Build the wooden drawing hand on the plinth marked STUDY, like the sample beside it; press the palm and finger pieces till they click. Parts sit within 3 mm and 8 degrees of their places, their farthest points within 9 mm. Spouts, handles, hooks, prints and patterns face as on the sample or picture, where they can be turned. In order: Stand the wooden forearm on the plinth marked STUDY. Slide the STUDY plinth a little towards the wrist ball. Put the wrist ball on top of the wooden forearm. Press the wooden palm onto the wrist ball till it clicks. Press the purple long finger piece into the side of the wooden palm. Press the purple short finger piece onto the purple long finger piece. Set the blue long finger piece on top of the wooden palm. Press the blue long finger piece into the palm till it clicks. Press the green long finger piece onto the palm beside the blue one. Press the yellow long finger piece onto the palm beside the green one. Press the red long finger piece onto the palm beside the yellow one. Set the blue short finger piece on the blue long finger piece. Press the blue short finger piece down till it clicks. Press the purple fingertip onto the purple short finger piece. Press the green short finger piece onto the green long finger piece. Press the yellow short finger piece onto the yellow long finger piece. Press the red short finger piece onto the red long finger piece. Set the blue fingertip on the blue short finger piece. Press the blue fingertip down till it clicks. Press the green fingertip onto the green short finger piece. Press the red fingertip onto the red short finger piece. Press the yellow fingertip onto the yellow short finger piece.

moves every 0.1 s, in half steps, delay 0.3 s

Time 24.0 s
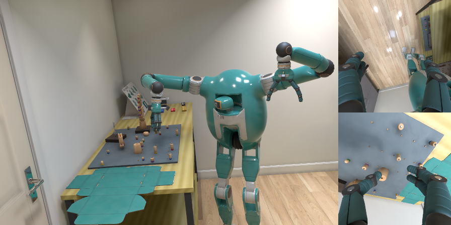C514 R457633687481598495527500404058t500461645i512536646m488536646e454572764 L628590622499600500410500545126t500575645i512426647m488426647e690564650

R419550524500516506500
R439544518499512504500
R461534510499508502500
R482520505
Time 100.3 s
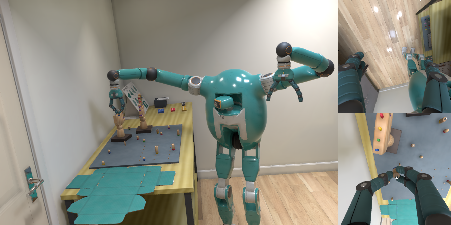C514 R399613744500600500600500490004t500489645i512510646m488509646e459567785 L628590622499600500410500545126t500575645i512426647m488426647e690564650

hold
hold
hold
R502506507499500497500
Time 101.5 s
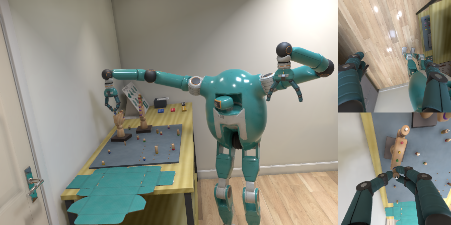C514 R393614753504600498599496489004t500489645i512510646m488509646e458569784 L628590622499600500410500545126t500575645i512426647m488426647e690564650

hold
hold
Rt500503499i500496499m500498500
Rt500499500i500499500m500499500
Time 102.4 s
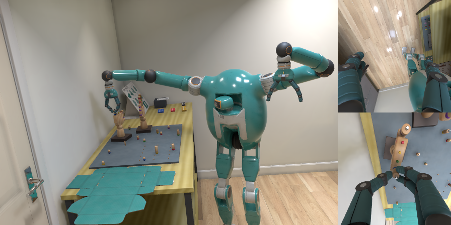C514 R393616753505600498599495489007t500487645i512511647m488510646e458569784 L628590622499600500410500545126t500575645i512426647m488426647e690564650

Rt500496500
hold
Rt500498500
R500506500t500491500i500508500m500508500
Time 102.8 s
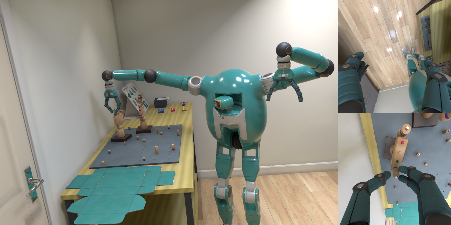C514 R393616753505600498599495489020t500481645i512518646m488518646e458569784 L628590622499600500410500545126t500575645i512426647m488426647e690564650

R500514500498502499500t500489500i500510500m500510500
R502528501500506500500i500509500m500509500
R506542502500512500500
R506552500500512500500
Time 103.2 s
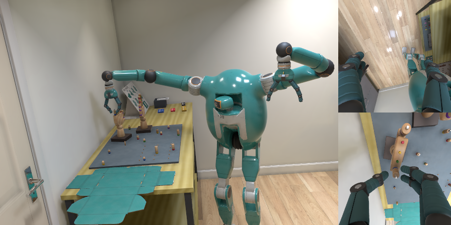C514 R393617753505600498599495488034t500474645i512525647m488525646e458569784 L628590622499600500410500545126t500575645i512426647m488426647e690564650

R506554500500508500500
R506550500500504500500
R502540501
R500530500
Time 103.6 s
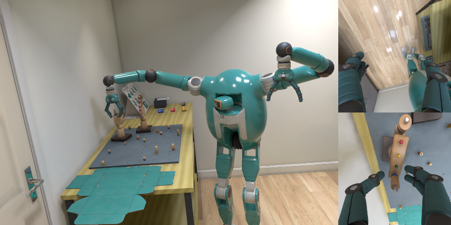C514 R394627753505600498598495481043t500469645i512530647m488530646e459569787 L628590622499600500410500545126t500575645i512426647m488426647e690564650

R501522498
R500518500
R499514502
R500510500
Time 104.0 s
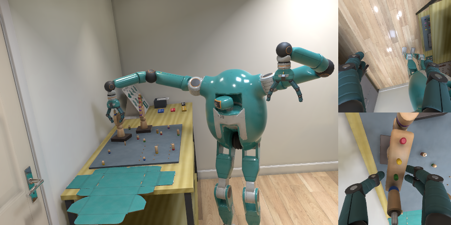C514 R394634753505600498598495480044t500469645i512530647m488530646e459570787 L628590622499600500410500545126t500575645i512426647m488426647e690564650

R500512500
R500516500
R500516500
R500518500
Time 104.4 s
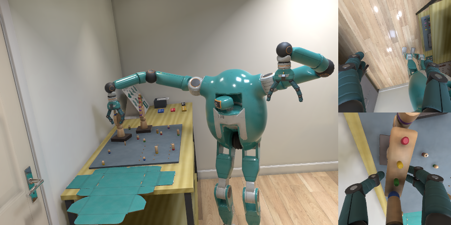C514 R394636753504600498598495480044t500469645i512530647m488530646e459570787 L628590622499600500410500545126t500575645i512426647m488426647e690564650

hold
hold
R500520500
R500522500
R500524500
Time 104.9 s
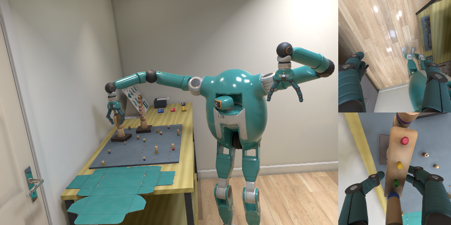C514 R394636753504600497598496480044t500469645i512530647m488530646e459570787 L628590622499600500410499545126t500575645i512426647m488426647e690564650

R500524500
hold
R500526500
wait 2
R500486500
R498446499
R496408499
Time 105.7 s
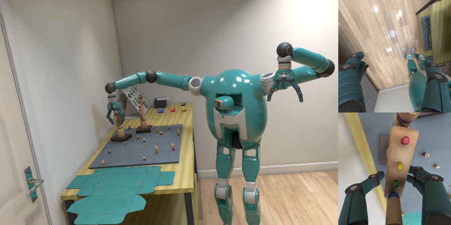C514 R394636753504600497598496480044t500469645i512530647m488530646e459571787 L628591622499600500410499545126t500575645i512426647m488426647e690564650

R505390497
R517390493
R530400487
R556424476
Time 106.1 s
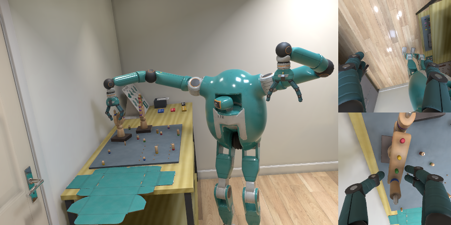C514 R394623753505600498598495480044t500469645i512530647m488530646e459568787 L627590623500600500410500545126t500575645i512426647m488426647e690564650

R580448467
R594476463
R602502459498500499500
R602524459
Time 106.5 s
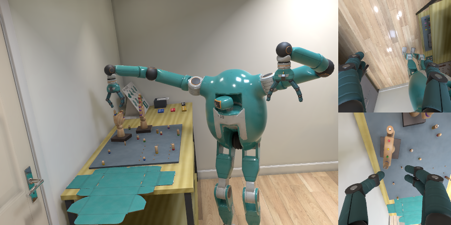C514 R403604749504600498598495481044t500469645i512530647m488530646e463562791 L628590622500600500410500545126t500575645i512426647m488426647e690564650

R601536461e531478533
R595544461
R585544465
R567538474
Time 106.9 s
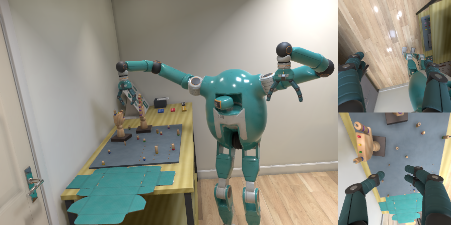C514 R424604741503600498598496481044t500469645i512530647m488530646e472555800 L628590622500600500410500545126t500575645i512426647m488426647e690564650

R548528482
R524514491
hold
hold
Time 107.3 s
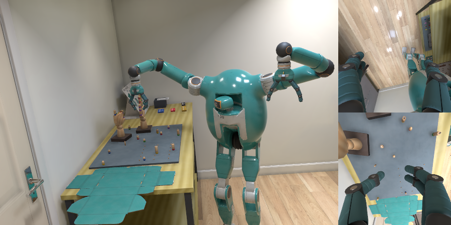C514 R441612735504600498598496480044t500469645i512530647m488530646e474553803 L628590622499600500410500545126t500575645i512426647m488426647e690564650

hold
B500501496
B499505485
B499511470
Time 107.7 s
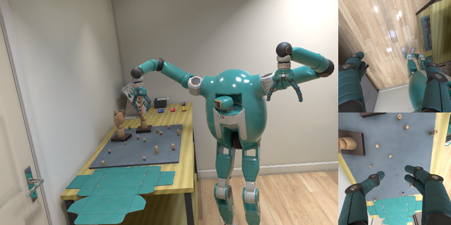C514 R443613734504600498598495480044t500469645i512530647m488530646e474553803 L628590623499600500410500545126t500575645i512426647m488426647e690564650

B498517455
B498521442
R502500499 B498524434
B498526429
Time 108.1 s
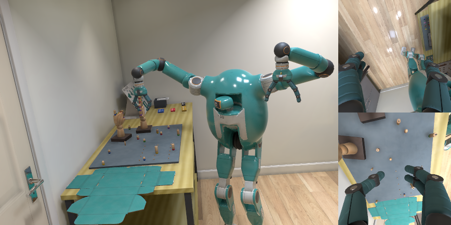C514 R445614742505600497597495474044t500469645i512530647m488530646e483553810 L623590620500600500413500550126t500575645i512426647m488426647e686564641

B498526429
B498524433
B498521442
B498517453
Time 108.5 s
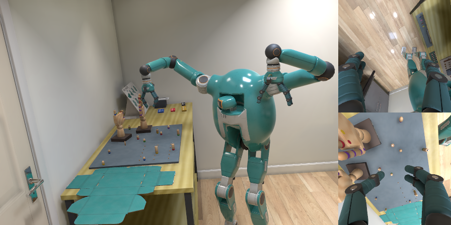C514 R458614767504600496590495456044t500469645i512530647m488530646e510553826 L608590611500600500425500566126t500575645i512426647m488426647e673564619

B499512467
B500506483
hold
hold
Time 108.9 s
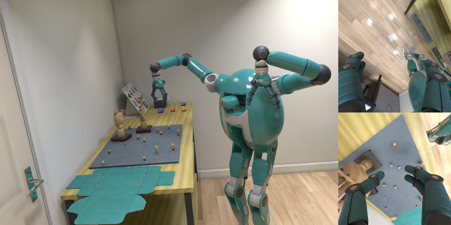C514 R472613785503600496581495442044t500469645i512530647m488530646e530553835 L594590607500600500437500577126t500575645i512426647m488426647e661564605

hold
hold
hold
hold
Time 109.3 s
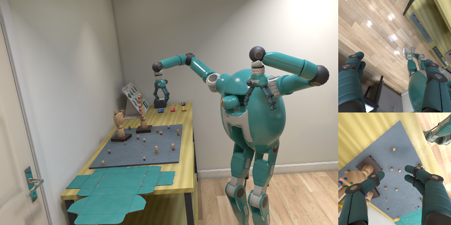C514 R473614786503600496580495440044t500469645i512530647m488530646e530553835 L592590606500600500438500579126t500575645i512426647m488426647e660564605

hold
R502502498i500499500
R512514482500496500500t500504500i500495500m500495500
R522530463500492500500
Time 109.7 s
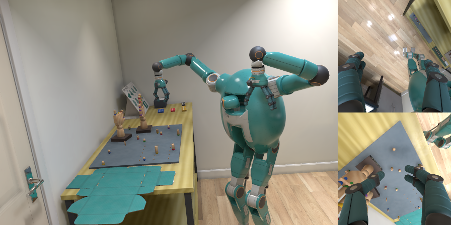C514 R473614786503600496580495440044t500469645i512530647m488530646e531553835 L592590606499600500438500579126t500575645i512426647m488426647e660564605

R533546443500484502500t500504500i500495500
R542558430502478502500t500504500i500495500m500495500
R547564426502474502500t500504500i500495500m500496500
R547566424502470502500t500504500m500496500
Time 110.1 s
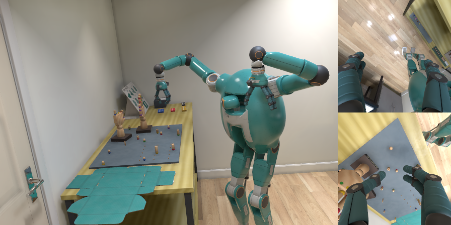C514 R477619779503600496584496446036t500473645i512525647m488525646e529554834 L592590606500600500438500578126t500575645i512426647m488426647e660564605

R545566424500470502500t500500501i500499500m500499500
R543568426500470502500t500503499i500497499m500497499
R542570432500474502500t500501500i500499500m500499500
R539568439500478502500t500504499i500497499m500497499
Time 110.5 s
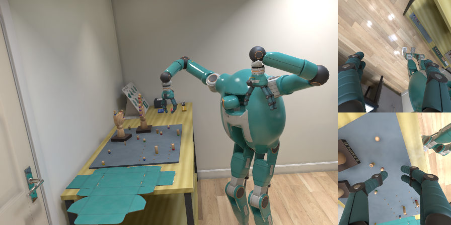C514 R487633763502600499593498464027t500477645i512521647m488521646e518561830 L592590606500600500438500579126t500575645i512426647m488426647e660564605

R529558456500484502500t500506499i500495499m500495499
R517544474500490500500t500500501i500500501m500500501
R507522489i500503501m500502501
hold
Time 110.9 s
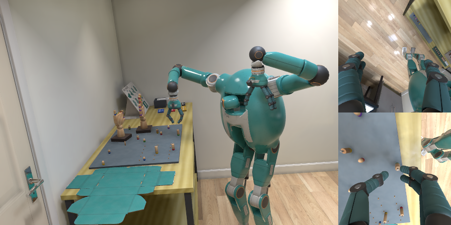C514 R495648750500600500598500480021t500480644i512518646m488519646e506573823 L592590606500600500438500579126t500575645i512426647m488426647e660564605

Ri500502500
hold
R498502502
R494514503
